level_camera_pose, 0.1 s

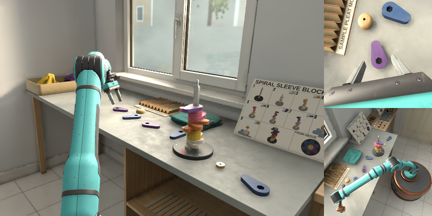R -265 409 1513, 39 90 -17, -37 -1 -93, 72. Base. Camera 467, 1 28 96, 100 -3 0
R434602628539590483463499407072 B500500500

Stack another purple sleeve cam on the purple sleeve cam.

R434603628
